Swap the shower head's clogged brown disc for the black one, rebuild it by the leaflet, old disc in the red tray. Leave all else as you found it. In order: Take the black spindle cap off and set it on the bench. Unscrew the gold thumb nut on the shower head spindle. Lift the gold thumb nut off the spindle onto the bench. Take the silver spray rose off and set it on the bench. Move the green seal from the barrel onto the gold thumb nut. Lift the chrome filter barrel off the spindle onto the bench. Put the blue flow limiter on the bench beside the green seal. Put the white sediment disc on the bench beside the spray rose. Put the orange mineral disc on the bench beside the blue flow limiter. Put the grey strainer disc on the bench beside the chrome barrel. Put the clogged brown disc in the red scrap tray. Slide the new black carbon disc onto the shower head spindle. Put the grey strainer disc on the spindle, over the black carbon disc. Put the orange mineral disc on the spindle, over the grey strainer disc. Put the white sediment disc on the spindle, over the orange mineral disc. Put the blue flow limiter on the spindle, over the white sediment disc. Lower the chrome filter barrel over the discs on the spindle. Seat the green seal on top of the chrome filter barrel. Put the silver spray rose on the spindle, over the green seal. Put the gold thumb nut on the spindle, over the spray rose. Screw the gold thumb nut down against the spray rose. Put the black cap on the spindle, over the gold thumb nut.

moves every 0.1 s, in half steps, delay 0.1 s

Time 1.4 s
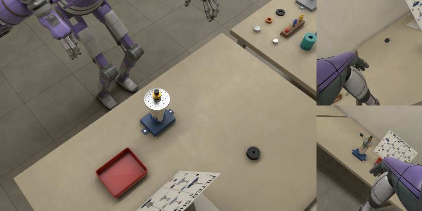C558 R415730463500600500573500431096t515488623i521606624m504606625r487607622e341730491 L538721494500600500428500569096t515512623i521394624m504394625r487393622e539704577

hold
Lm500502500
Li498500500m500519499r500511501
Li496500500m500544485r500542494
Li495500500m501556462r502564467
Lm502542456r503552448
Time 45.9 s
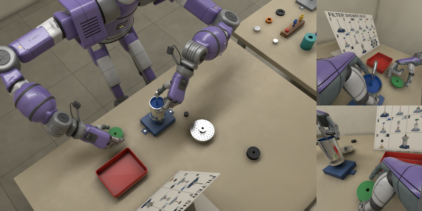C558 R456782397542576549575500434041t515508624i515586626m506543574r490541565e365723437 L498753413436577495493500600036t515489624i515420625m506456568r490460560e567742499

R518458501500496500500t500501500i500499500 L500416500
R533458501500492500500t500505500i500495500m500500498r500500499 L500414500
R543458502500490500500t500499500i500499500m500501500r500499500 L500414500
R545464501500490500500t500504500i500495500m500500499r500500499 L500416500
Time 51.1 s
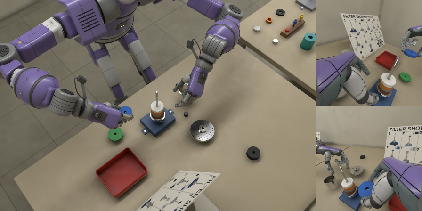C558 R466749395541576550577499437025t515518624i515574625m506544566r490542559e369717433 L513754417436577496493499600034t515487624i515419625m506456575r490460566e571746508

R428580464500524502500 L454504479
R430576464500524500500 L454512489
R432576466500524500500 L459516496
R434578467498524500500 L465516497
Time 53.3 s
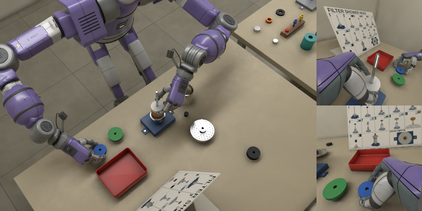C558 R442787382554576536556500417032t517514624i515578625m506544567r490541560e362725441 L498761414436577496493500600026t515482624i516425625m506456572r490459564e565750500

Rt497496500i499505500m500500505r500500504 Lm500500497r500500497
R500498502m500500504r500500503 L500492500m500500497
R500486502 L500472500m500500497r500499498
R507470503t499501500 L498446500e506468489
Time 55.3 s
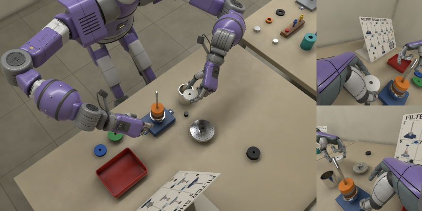C558 R487758399530577556588500453035t515512625i515581625m506543575r490540566e389711419 L531759422437576485477500597026t515482624i515425625m506456567r490458560e576750523

R542512550500496500500 L549588515500486498500
R530520550500498500500 L542588512500488498500
R518522538 L526586508
R512522526 L515574504500498500500
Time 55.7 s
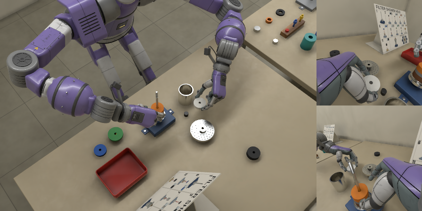C558 R495761409528577557590500456035t515512625i515581625m506543575r490540566e392710418 L541778425439577479468500595026t515482624i515425625m506456567r490458560e575755532

R509518517 L504550501
R506514511 L500528500
hold
L500502500
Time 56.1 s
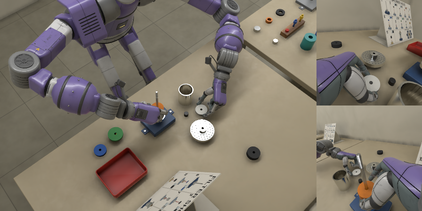C558 R497764412528577558590500456035t515512625i515581625m506543575r490540566e393710417 L542787425439576479468500595026t515482624i515425625m506456567r490458560e574758533

R500502500
hold
R500500500t500504500i500496500 Lt500497500i501503500
Rt500505500i500495500 Lt500499500i500501500
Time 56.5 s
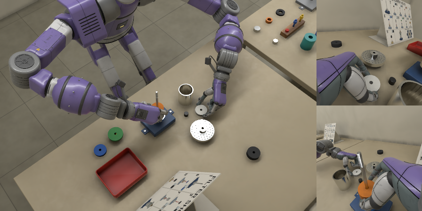C558 R497765412528577558590500456035t515512625i515581625m506543575r490540566e393710417 L542787425439576479468500595026t515482624i515425625m506456567r490458560e574758533

Ri500495500 Lt500501500i500499500
Rt500504500i500495500 Lt500502500i500499500
Rt500504500i500495500 Lt500503500i500498500
Rt500504500 Lt500503500i500497500
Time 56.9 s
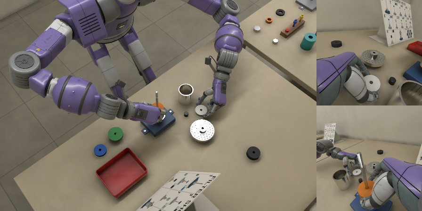C558 R497764412528577558590500456027t515517625i515575625m506543575r490540566e393710417 L542787425439576479468500595028t516483624i515423625m506456567r490458560e574758533

Rt500503499m500500499r500500499 Lt499504500i500497500
Rt500505499i500495499m500500497r500500497 Lt499504500
hold
Rt500506499i500493499m500500497r500500497
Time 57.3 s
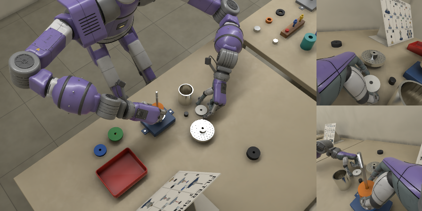C558 R497764412528577558590500456026t515518624i515574625m506543572r490540564e393710417 L542787425439576479468500595033t516487624i515420625m506456567r490458560e574758533

R500490500m500500497r500500497 L500498500t499502500
R500468500m500500497 L500490500
R500442500i501494499m500500497r500500497 L500480500t499501500
R500424500 L500470500t500499500m500500503r500501503
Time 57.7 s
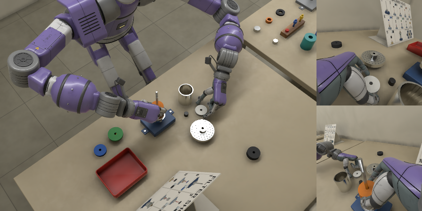C558 R497758412528577557590500456025t515518624i515574625m506544569r490540561e392708418 L542785425439577479468500595035t515488624i515420625m506456567r490458560e574757533

R500414500m500501498r500501498 L498462498m500500505r500501505
R500412500 L493454497m500500506r500501505
R500410500 L489452496500502500500i500499500
R498412498 L483452494500504500500r500500502
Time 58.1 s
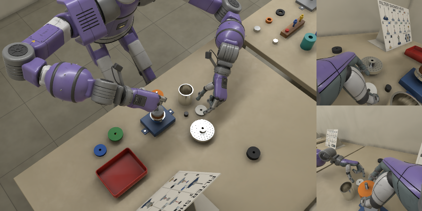C558 R497739412528577557590500456026t515518624i515573625m506544567r490541559e391701420 L540776425439577479468500595034t515487624i515420625m506456573r490460565e575754531

R482422491 L476454491500506500500m500500501e505480477
R449454473 L470460488500508500500
R419490460502502500500 L461466486500510500500
R408522455502510500500 L455474483500512500500
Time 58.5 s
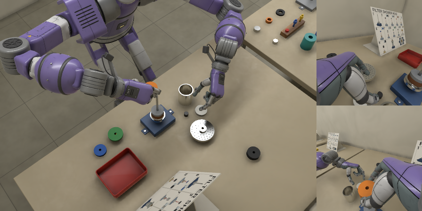C558 R487729407529577557589500455026t515518624i515573625m506545567r490541559e385701423 L534767422438577482473500596034t515487624i515419625m506456574r490460566e575751525

R411544459500514500500 L455480481500514500500
R415556460500516502500 L455484481500514500500
R417562460500520502500 L453486483500514500500
R419562462500520500500 L453488483500514500500
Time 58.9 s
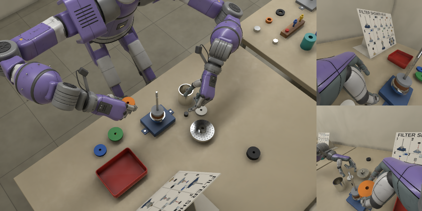C558 R468740398536576554583500444026t515518624i515573625m506545567r490541559e372712430 L524764419437577489483500599034t515487624i515419625m506456574r490460566e573751516

R417564462500518500500 L455486483500514500500
R419564462500518502500 L455482483500510500500
R417564462500520502500 L453484485500508500500
R417562462498520500500 L452498489
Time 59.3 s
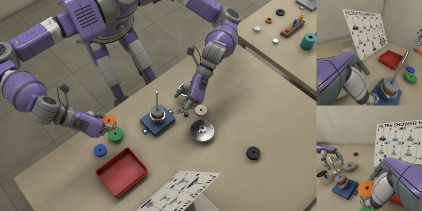C558 R451753389543576548574500433026t515518624i515573625m506545567r490541559e364722439 L514760415436577495492500600034t515487624i515419625m506456574r490460566e570750508

R417562462498520500500 L452510493500502500500e487502480
R421562461500518502500 L455516495
R421562461500518502500e487512520 L457516496
R419566462500520502500e490508516 L463518497
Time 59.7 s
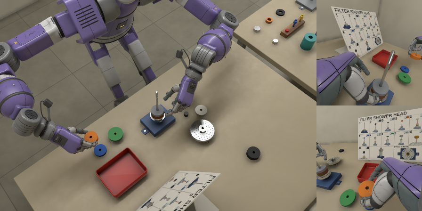C558 R433767380550576541563500423026t515518624i515573625m506545567r490541559e360727444 L504763414436577495493500600034t515487624i515419625m506456574r490460566e567751504

R430568468500518500500 L474516500
R454574479500510500500 L482514501
R476572487498506500500 L486514500
R491554493 L490514498
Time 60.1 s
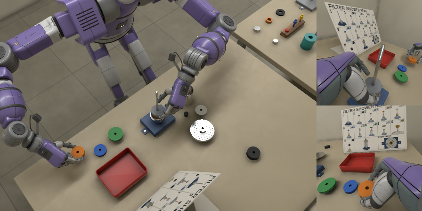C558 R423783375554576536556500417026t515518624i515573625m506545567r490541559e360728444 L499766414436577495493500600034t515487624i515419625m506456574r490460566e565754502

R498530498 L492510499
R500514500500500502500
hold
hold
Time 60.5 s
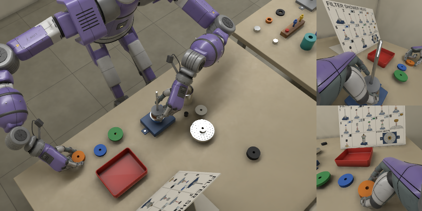C558 R422787375553577536556500417026t515518624i515573625m506545567r490541559e361727443 L498768414436577495493500600034t515487624i515419625m506456574r490460566e564754502

Ri501495500 Lt500498500i500502500
Rt500502500i500498500 Lt500495500i500505500
Rt500499500i500501500
Lt500496500i500505500
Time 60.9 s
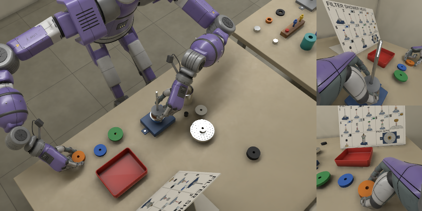C558 R422787375553577536556500417027t515518624i515574626m506545567r490541559e361728443 L498768414436577495493500600029t515484624i515423625m506456574r490460566e564754502

Rt500498500i500502500 Lt500496500i500505500
Rt500498500i500502500 Lt500501500i500501500
Rt500495500i500505500 Lt501496500i501504500m500500499r500500499
Rt500497500m500499504r500499503 Lt501495499i501505499m500500497r500500497
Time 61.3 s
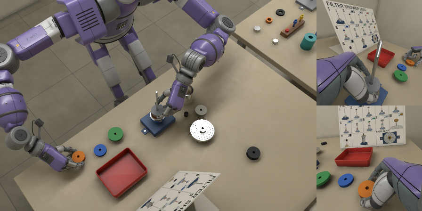C558 R422787375553577536556500417031t515515624i515577625m506545567r490541559e361728443 L498768413436577495493500600028t515484624i515425625m506456574r490460566e564754502

Rm500499505r500499505 Lt501493499
Rm500500505r500499505 Lt500493499i500506499m500500497r500500497
R500498500i500501500m500500504r500500504 L500498500m500500497r500500497
R500488500 L500480500t500494500m500500497
